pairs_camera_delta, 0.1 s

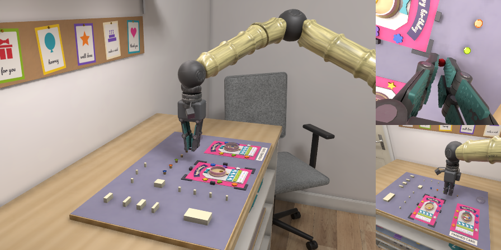R 14 61 1159, 1 95 31, -93 -10 34, 12. Camera 498, -1 -95 -31

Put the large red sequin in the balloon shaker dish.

position x=+30 y=+10 z=-36 rotation rx=+0.0 ry=+0.0 rz=-0.2 grip=-2
